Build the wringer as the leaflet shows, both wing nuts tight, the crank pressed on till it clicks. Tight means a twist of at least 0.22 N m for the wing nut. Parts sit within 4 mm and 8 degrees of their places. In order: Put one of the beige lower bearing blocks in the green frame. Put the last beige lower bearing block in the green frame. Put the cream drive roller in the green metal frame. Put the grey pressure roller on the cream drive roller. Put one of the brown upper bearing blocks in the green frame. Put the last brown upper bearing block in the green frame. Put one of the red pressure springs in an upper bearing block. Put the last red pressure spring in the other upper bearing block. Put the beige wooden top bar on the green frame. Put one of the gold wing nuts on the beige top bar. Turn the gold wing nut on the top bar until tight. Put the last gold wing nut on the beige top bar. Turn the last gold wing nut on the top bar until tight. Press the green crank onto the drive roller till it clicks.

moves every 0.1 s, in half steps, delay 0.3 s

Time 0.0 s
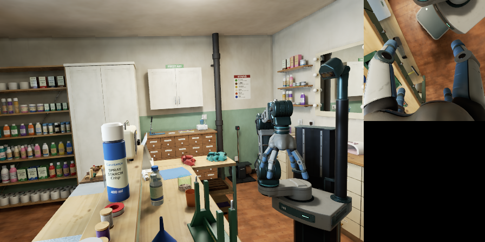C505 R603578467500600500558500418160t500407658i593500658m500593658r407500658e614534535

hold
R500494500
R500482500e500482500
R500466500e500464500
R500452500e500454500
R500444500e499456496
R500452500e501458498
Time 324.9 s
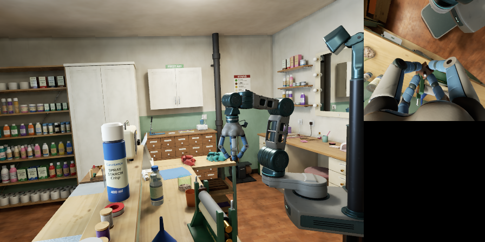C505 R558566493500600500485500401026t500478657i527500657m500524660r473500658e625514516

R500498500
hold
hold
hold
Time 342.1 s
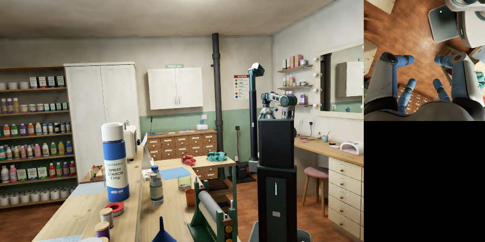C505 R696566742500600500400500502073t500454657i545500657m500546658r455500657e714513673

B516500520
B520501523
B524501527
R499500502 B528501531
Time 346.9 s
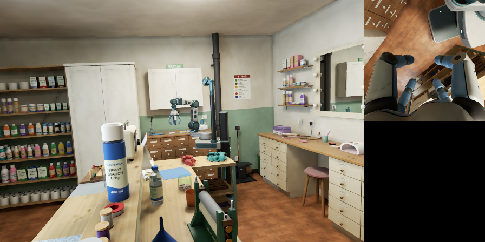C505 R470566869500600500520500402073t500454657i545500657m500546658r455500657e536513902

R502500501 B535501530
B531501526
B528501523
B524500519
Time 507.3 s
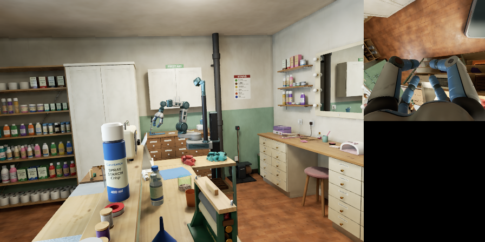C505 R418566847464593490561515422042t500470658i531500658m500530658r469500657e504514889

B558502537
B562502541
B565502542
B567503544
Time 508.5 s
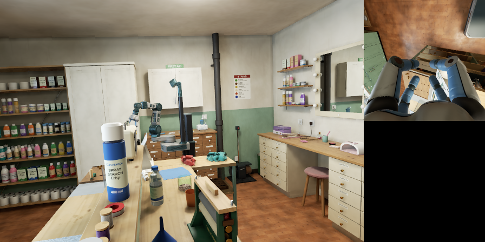C505 R356566795470593478585515449042t500470658i531500658m500530658r469500657e423514866

B559503538
B554502534
B549502530
B543502527
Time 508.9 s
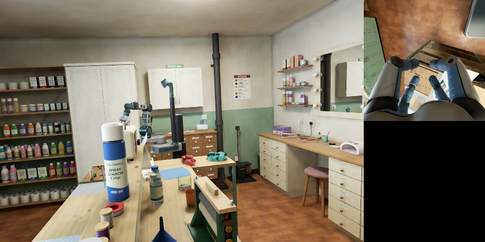C505 R340566771473593474591515461042t500470658i531500658m500530658r469500657e396514851

B537501524
B531501517
R499500504 B524501514
R499500502 B517501510
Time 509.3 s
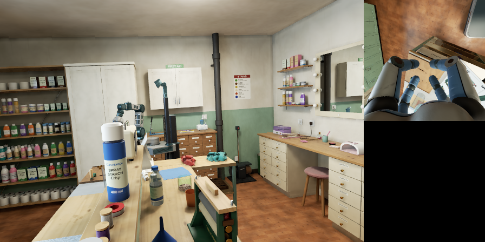C505 R330566753476593472594515470042t500470658i531500658m500530658r469500657e378514837

B510501505
hold
hold
hold
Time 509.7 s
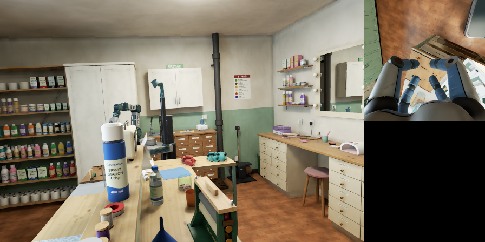C505 R325566745477593471595515473042t500470658i531500658m500530658r469500657e369514829

hold
hold
hold
hold
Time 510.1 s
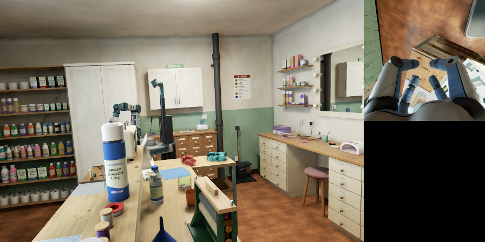C505 R325566745477593471595515473042t500470658i531500658m500530658r469500657e368514829

hold
hold
R496508492501500498500 B500500500
R493520483503500497500
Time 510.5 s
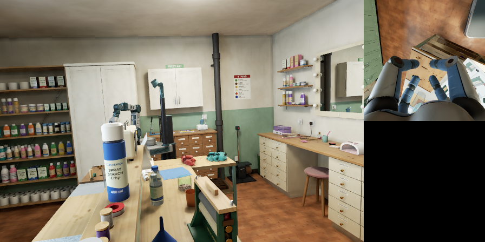C505 R325566745477593471595515473042t500470658i531500658m500530658r469500657e368514829

R485536468506500496500
R482550452508500494500
R476564439511498491500
R472574432512498489500
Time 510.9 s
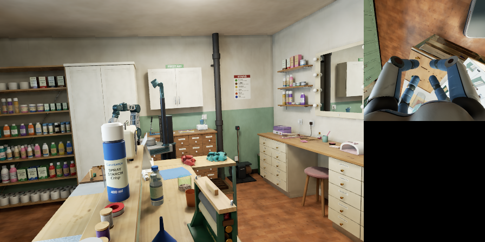C505 R324569742478594473595514474042t500470658i531500658m500530658r469500657e367514827

R470580427512498489500
R470582427511500491500
R470582425511500491500
R470580425511498491500
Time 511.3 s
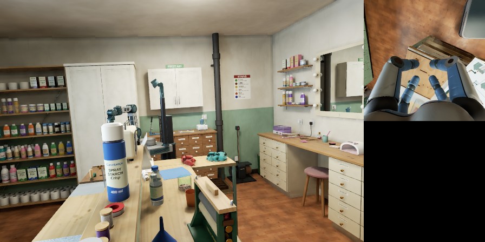C505 R319583730485597481596510475042t500470658i531500658m500530658r469500657e361513810

R470580425512498489500
R472578427511498491500
R473572434511500493500
R479560444508500494500
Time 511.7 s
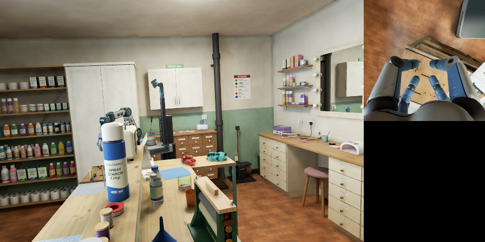C505 R313600714493599491597505477042t500470658i531500658m500530658r469500657e351520786

R484542461506500496500
R489526475503500497500
R496512488
hold
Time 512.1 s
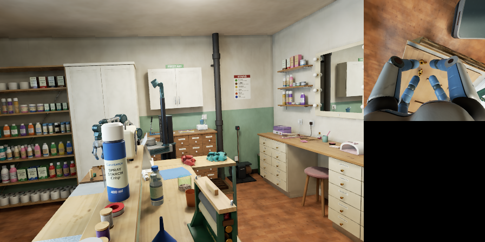C505 R308615702499600499597501478042t500470658i531500658m500530658r469500657e344535766

hold
hold
R499506502t500506500i495500500m500494500r505500500
R500514500498498499500
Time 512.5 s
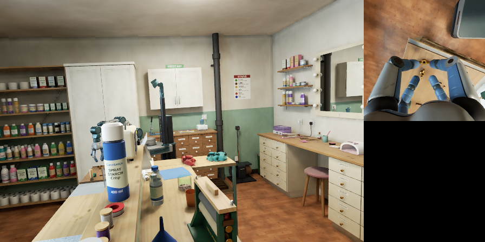C505 R307617699500600500597500478042t500470658i531500658m500530658r469500657e342540761

R498526499t500505500i495500500r505500500
R498536499t500502499i498500499m500497499r501500500
R500540500t500505498i493500498m500492497r506500498
R500536500t500501500i498500500m500499500r502500500
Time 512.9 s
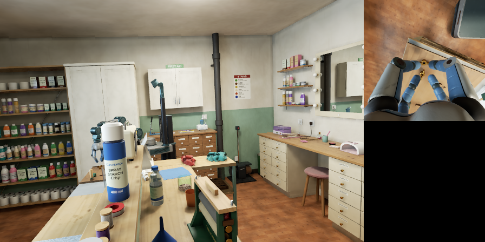C505 R307619699500600500598500478032t500475658i527500658m500526658r473500657e342540762

R500530500
R500526500t500498501m500503501
R500518500
R500510500
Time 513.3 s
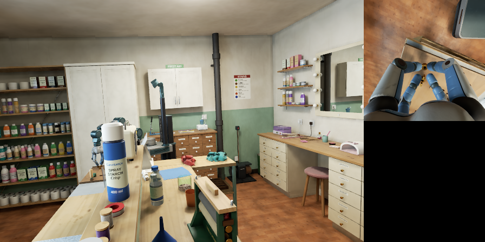C505 R307627699500600500598500478025t500478657i522500657m500521657r477500657e341543761

hold
hold
R500500500
hold
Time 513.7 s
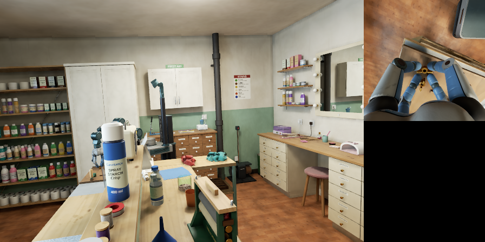C505 R307630699500600500598500478028t500476658i523500657m500524657r476500657e340544760

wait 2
Rt500505500i495500500m500495500r505500500
hold
Rt500506500i495500500m500495500r505500500
Rt500506500i495500500m500495500r505500500
Rt500506500i495500500m500495500r505500500
Rt500506500i495500500m500495500r505500500
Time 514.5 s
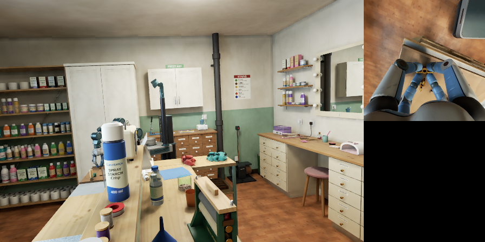C505 R307630699500600500598500478020t500481658i520500657m500520658r480500657e340544760

Rt500500499i499500500m500499500r502500500
Rt500506496i491500495m500491495r508500495
Rt500512493i483500490m500483490r516500490
Rt500516491i478500486m500477486r522500486
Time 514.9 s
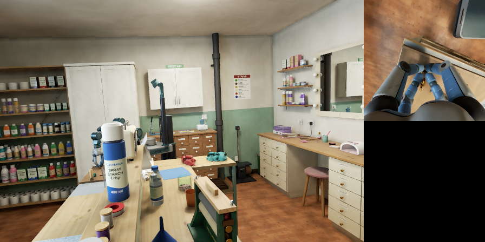C505 R307630699500600499598500478012t500486659i516500658m500516658r484500658e340544760

Ri480500488r520500488
hold
Rt500513493m500480488
hold
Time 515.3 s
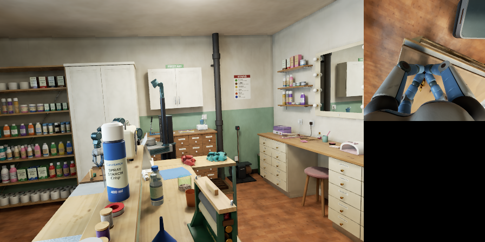C505 R307630699500600500598500478008t500487656i513500656m500514656r486500656e340544760

hold
R500498500
R499492502
R503478505500498500500
R504460512500496500500
R509440524500494500500
R513424536500494500500
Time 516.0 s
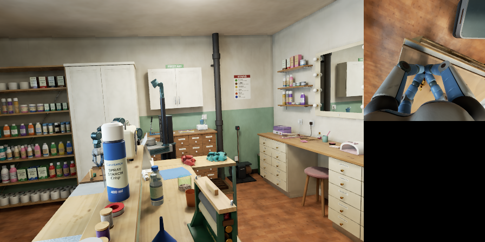C505 R307629700500600500598500479007t500487656i513500656m500514656r486500656e340544760

R519414551500492500500
R526410561500488500500
R530412569503488499500
R534418575503490499500
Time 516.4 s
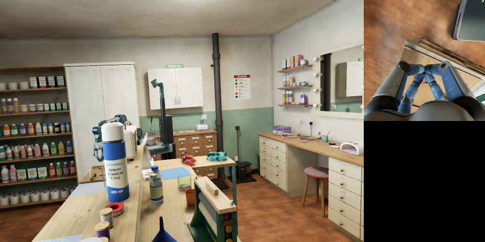C505 R309616705500600499598500483007t500487656i513500656m500514656r486500656e342536766

R537424578503490499500
R540426581503490499500
R544430584503490499500
R545436585503492499500
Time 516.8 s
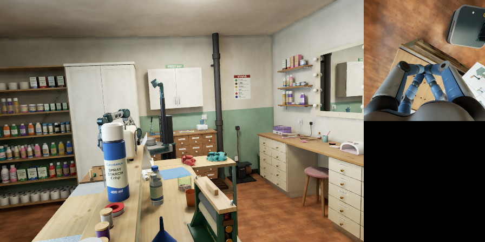C505 R316598720499600499600500491007t500487656i513500656m500514656r486500656e348523782

R545438585503492499500
R547440587503492499500
R551442589503492499500
R551446587503494499500
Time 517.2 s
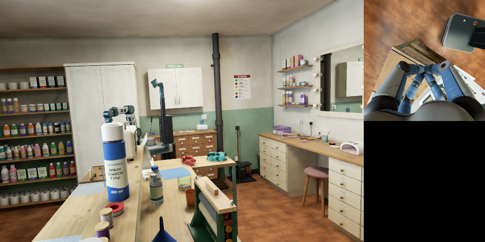C505 R325584737499600499600501497007t500487656i513500656m500514656r486500656e356515800

R545452578503494499500
R539458566503494499500
R528470547503496499500
R517480531
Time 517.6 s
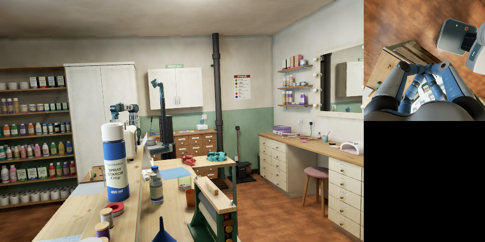C505 R335572755499600499600501503007t500487656i513500656m500514656r486500656e364513820

R508490513
hold
hold
Rm499479488
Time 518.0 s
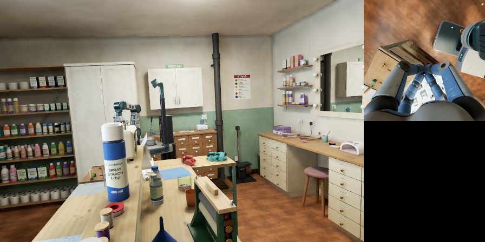C505 R341566764499600499600501505007t500487656i513500656m500514656r486500656e367514830

hold
hold
B499500499
B494500496
B487500492
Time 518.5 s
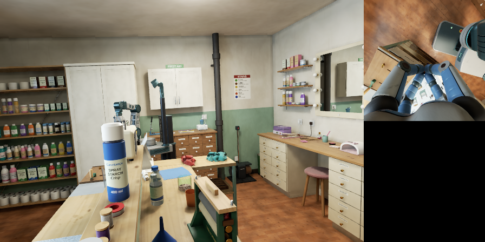C505 R341566764500600500600500505007t500487656i513500656m500514657r486500656e367514830

B481500488
B475500485
B469501481
R501500503 B462501477
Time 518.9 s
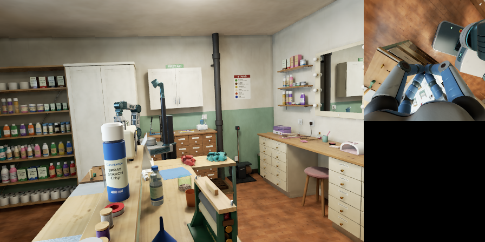C505 R342566766500600500600500504007t500487656i513500656m500514657r486500656e369514832

Ri482499490m499479487 B457501474
B452501472
B447501467
R499498502 B442502464
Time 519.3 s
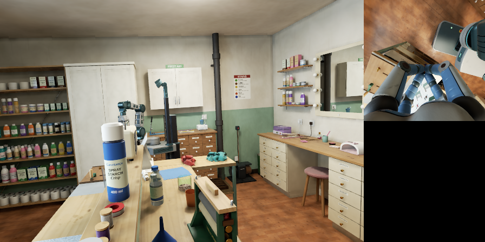C505 R349566777500600500600500498007t500487656i513500656m500514657r486500656e380514841

B439502461
B436502460
B433503459
B430503456
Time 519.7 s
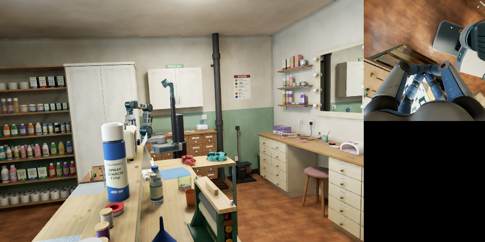C505 R363566795500600500599500488007t500487656i513500656m500514656r486500656e400514855

B429503456
B428503456
B427503455
B427503456
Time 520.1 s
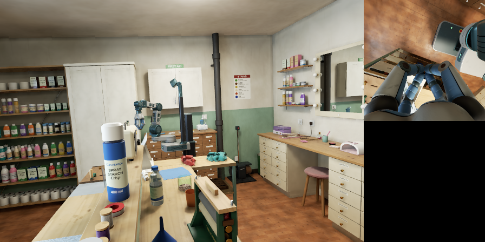C505 R383566815500600500597500475007t500487656i513500656m500514656r486500656e427514871

B428503456
B430503456
B432503458
B435503460
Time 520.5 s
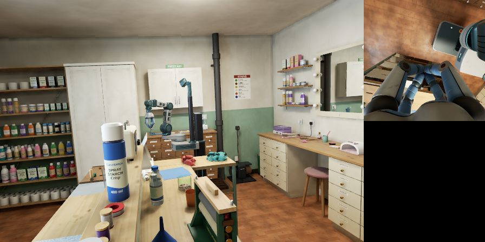C505 R407566834500600500593500462007t500487656i513500656m500514656r486500656e459514883

B438503462
Ri482499489m499479486r519499488 B441502464
Ri482499489m499479486r519499488 B445502468
Ri482499489m499479487r519499489 B450502470
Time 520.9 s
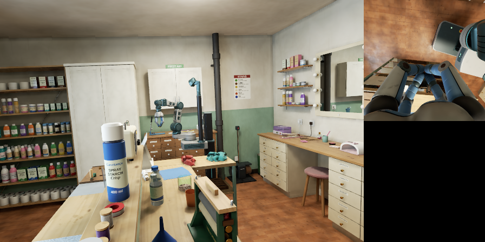C505 R432566849500600500587500450007t500487656i513500656m500514656r486500656e490514890

Ri482499489m499479487r519499489 B455502472
Ri482499489m499479487r519499489 B460501476
Ri482499489m499479487r519499489 B466501480
Ri482499489m499479487r519499488 B472501483
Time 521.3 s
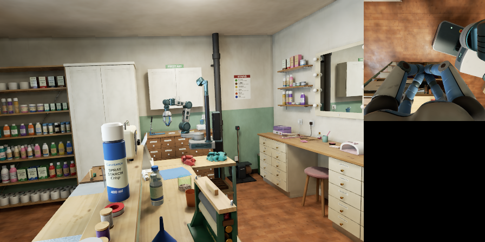C505 R454566858500600500581500442007t500487656i513500656m500513656r486500656e516514893

R498502499i482499489m499479487r519499488 B478501487
Ri482499489m499479487r519499488 B485501492
Ri482499489m499479487r519499489 B492501496
Ri482499489m499479487r519499489
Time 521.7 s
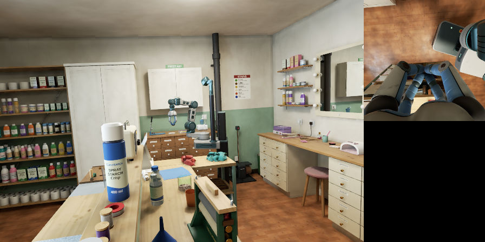C505 R468566863500600500577500436007t500487656i513500656m500513656r486500656e532514893

Ri482499489m499479487r519499489
Ri482499489m499479487r519499489
Ri482499489m499479487r519499488
Ri482499489m498479487r519499488
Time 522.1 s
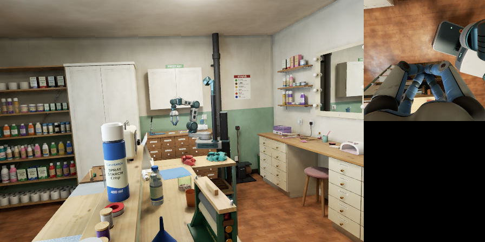C505 R473566863500600500576500435007t500487656i513500656m500513656r486500656e537514893

Ri482499489m498479487r519499488
Ri482499489m498479487r519499489
Ri482499489m498479487r519499489
Ri482499489m498479487r519499489
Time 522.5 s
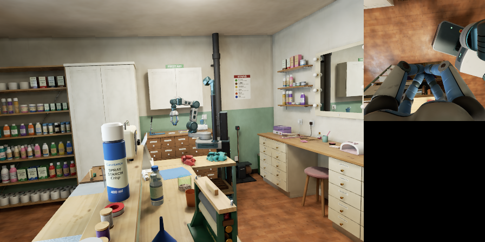C505 R472566863500600500576500435007t500487656i513500656m500513656r486500656e537514893

Ri482499489m498479487r519499489
Ri482499489m498479487r519499488 B500500500
Ri482499489m498479487r519499488 B499500499
Ri482499489m498479487r519499488 B495500496
Ri482498489m498479487r519498489 B491500493
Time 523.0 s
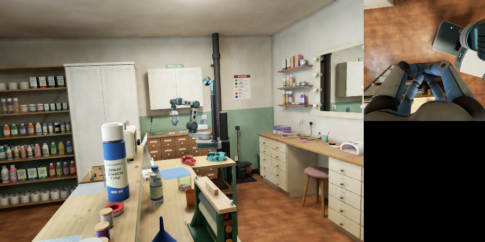C505 R472567863500600500576500435007t500487656i513500656m500513656r486500656e537514893

Ri482498489m498479487r519498489 B487500491
Ri482498489m498479487r519498489 B484500488
Ri482498489m498479487r519498489 B480500485
Ri482498489m498479487r519498488 B476500482
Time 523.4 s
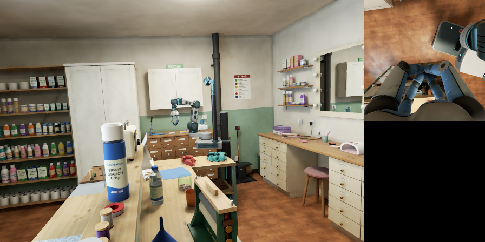C505 R475566865500600500575500433007t500487656i513500656m500513656r486500656e539514893

Ri482498489m498479487r519498488 B472500480
Ri482498489m498479487r519498488 B469500476
Ri482498489m498479487r519498489 B465501472
Ri482498489m498479487r519498489 B462501468
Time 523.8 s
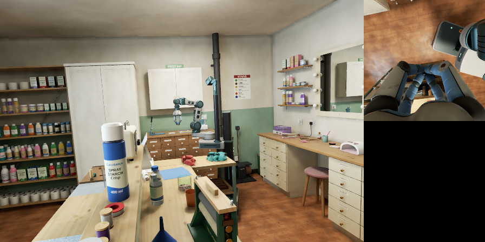C505 R484567869500600500571500429007t500487656i513500656m500513656r486500656e549514894

Ri482498489m498479487r519498489 B458501466
R500500500i482498489m498479487r519498489 B455501463
Ri482498489m498479487r519498488 B452501459
Ri482498489m498479487r519498488 B449502456
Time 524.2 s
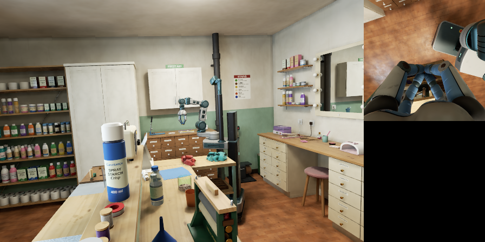C505 R499566874500600500564500423007t500487656i513500656m500513656r486500656e565514892

Ri482498489m498479487r519498488 B446502452
R502498501i482498489m498479487r519498489 B444502450
Ri482498489m498479487r519498489 B441502449
Ri482498489m498479487r519498489 B439503445
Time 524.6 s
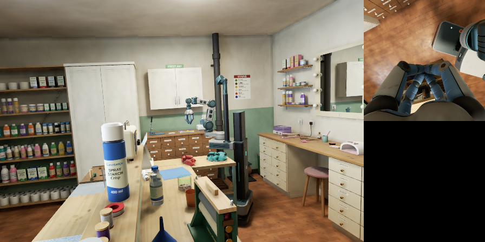C505 R520567878500600500553500415007t500487656i513500656m500513656r486500656e588514888

Ri482498489m498479487r519498489 B437503443
Ri482498489m498479487r519498488 B434503442
Ri482498489m498479487r519498488 B432504441
Ri482498489m498479487r519498489 B431504438
